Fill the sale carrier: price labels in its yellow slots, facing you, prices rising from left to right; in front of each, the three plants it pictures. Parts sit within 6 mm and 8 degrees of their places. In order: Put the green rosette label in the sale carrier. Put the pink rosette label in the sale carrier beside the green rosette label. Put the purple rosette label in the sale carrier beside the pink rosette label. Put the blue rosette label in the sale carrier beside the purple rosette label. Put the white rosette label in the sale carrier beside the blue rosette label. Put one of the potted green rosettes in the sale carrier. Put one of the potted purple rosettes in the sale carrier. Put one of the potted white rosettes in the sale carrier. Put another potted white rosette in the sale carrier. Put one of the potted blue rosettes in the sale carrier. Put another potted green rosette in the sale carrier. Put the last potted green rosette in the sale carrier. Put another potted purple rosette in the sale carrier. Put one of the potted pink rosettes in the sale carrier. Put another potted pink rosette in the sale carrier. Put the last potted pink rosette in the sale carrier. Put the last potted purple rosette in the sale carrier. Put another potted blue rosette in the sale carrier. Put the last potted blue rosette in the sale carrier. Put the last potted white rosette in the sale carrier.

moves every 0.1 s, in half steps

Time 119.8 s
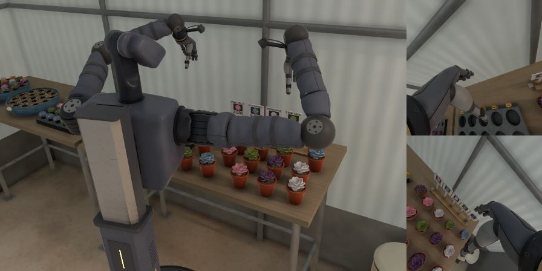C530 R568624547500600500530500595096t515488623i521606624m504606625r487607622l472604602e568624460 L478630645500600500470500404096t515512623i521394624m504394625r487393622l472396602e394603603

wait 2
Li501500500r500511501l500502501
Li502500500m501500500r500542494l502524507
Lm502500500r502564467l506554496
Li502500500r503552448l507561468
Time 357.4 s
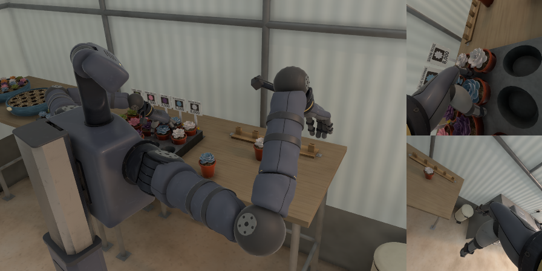C530 R556624451500600500569500572096t515488623i521606624m504606625r487607622l472604602e518624374 L441705619494596527403500477083t515502624i524404626m506404626r490459561l478460555e344640587

L500486500r500500504l500500503
L501468498r500500502l500500502
L502440496r500500502
L507420490
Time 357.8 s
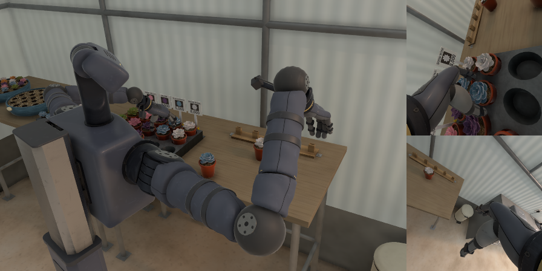C530 R556624451500600500569500572096t515488623i521606624m504606625r487607622l472604602e518624374 L442695618494596527403501477084t515503624i524404626m506404626r490459564l478460558e343638586

L526428464500502500500r500501501l501500501
L548450439r500501501
L561476425500502500500
L566494419500504500500r500500501l500501501e562498528
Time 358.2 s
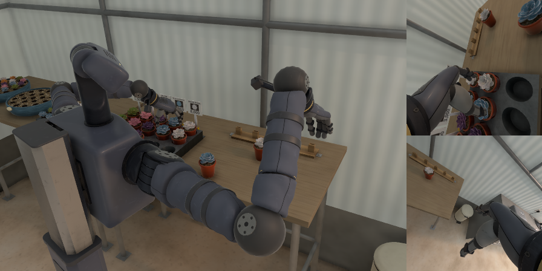C530 R556624451500600500569500572096t515488623i521606624m504606625r487607622l472604602e518624374 L452686604495596527402501479084t515503624i524404626m506404626r490460566l479460559e349637590

L567500417500504500500e575496528
L565500416500504500500
L565500416500504500500
L565500416500504500500
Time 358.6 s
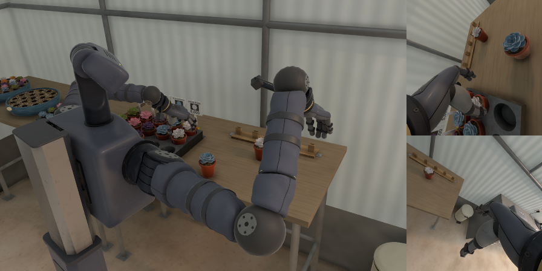C530 R556624451500600500569500572096t515488623i521606624m504606625r487607622l472604602e518625374 L467686586495596527402500482084t515503624i524404626m506404626r490460566l478461560e367638595

L565500416500504500500
L565500416500504500500e606500505
L565502416500506500500e608500497
L565504418e607506490
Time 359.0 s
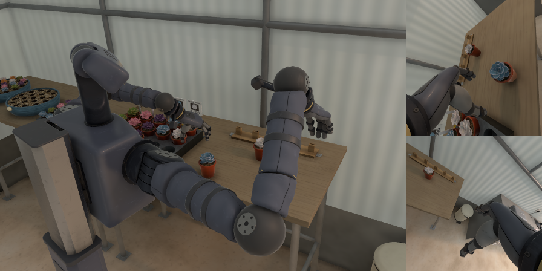C530 R556624451500600500569500572096t515488623i521606624m504606625r487607622l472604602e518624374 L482686567496596528401500485084t515503624i524404626m506404626r490460566l478461560e390638597

L560514423500504500500e602510483
L553524432e587512480
Re500500500 L534528459
L513528482
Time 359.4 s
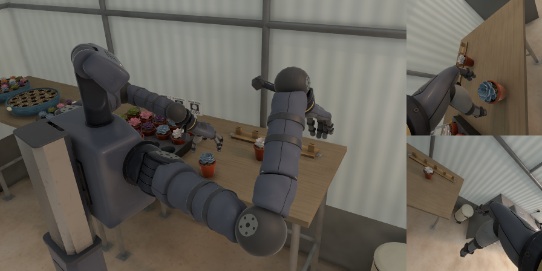C530 R557624451500600500569500572096t515488623i521606624m504606625r487607622l472604602e518625374 L492691555496596528401500486084t515503624i524404626m506404626r490460566l479461560e409641593

L503518495
hold
hold
hold
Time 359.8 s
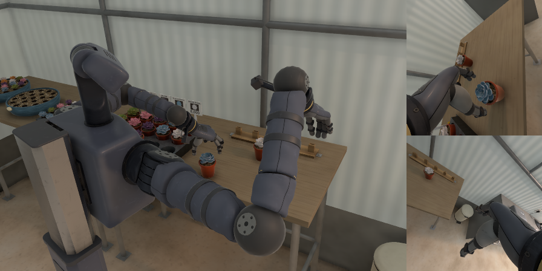C530 R556624451500600500569500572096t515488623i521606624m504606625r487607622l472604602e518624374 L492693554496596528401500486084t515503624i524404626m506404626r490460566l479461560e409643593

L500510500
L499526502
L499544502
L500552500498500499500t500496500i500503500m500503500
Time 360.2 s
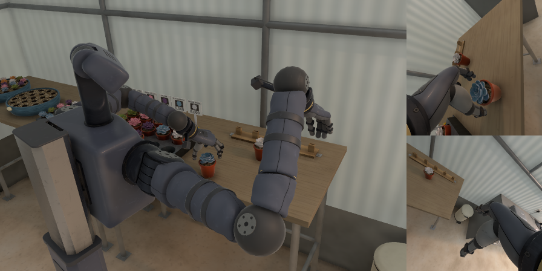C530 R556624451500600500569500572096t515488623i521606624m504606625r487607622l472604602e518624374 L492700554496596528401500486083t515502624i524404626m506404626r490460566l479461560e409646592

L501544498t500495500m500504500
L498530499t500495500i500503500m500504500
L498514499t500495500i500503500m500505500
L500504500t500495500i500503500m500505500
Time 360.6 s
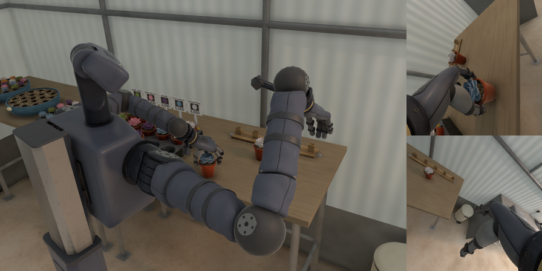C530 R556624451500600500569500572096t515488623i521606624m504606625r487607622l472604602e518624374 L492705554497596527401500486072t515496624i524408626m506410626r490460566l479461560e409650592

Lt500495500i500503500m500505500
Lt500495500i500503500m500505500
L500502500t499500500i500503500m500501500
Li500503500
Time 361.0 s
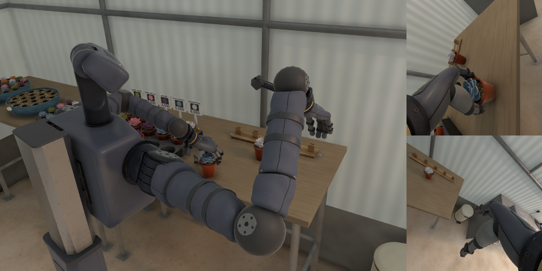C530 R556624451500600500569500572096t515488623i521606624m504606625r487607622l472604602e518624374 L492706554497596527401500486067t515494624i524412626m506412626r490460566l479461560e409651592

Lt500501500i500504500
hold
Li500504500
Li500504500
Lt500496500i499500499m500502499
Lt500490500i499502500m500504499r500500498l500499498
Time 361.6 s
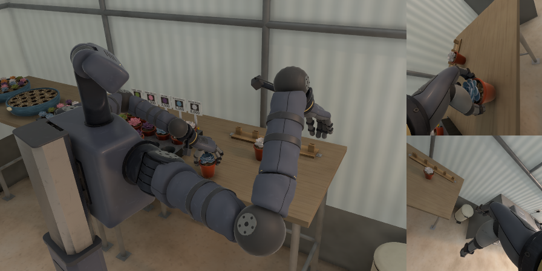C530 R556624451500600500569500572096t515488623i521606624m504606625r487607622l472604602e518624374 L492706554497596527401500486065t515495624i524415625m506413625r490460566l478461560e409651592

L499500502501500503500t501485500i499504500m500506499r500500497l501500497
Li500506500l501499497
L500500500t500487499i500508499m500508499r500500497l501499497
Lr500500497
Ll500500498
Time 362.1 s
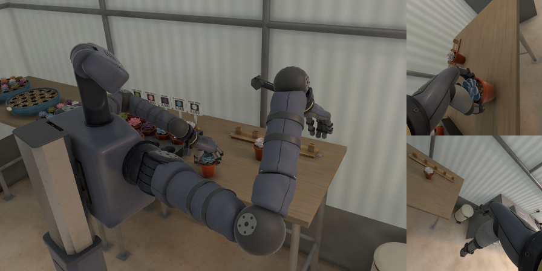C530 R556624451500600500569500572096t515488623i521606624m504606625r487607622l472604602e518624374 L492706554495596527401499486062t515492624i524416625m506414625r490460561l479460555e409650592

L500496500i499507500r500500497l500500498
L500484500
L500468500r500499497l500499498
L500442500e502464505
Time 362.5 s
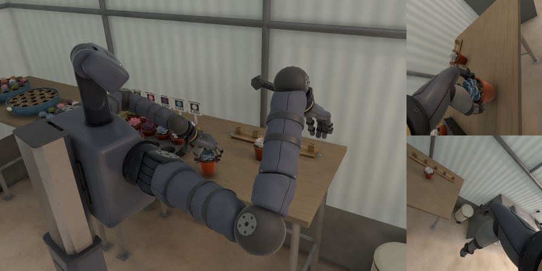C530 R556624451500600500569500572096t515488623i521606624m504606625r487607622l472604602e518624374 L492701554495596527401499486062t515492624i524416625m506415625r490459558l479459553e409649592

L496416503e502450505
L490404511r499499498l500499498e488444510
L481406524e471446513
L466424546e442460518
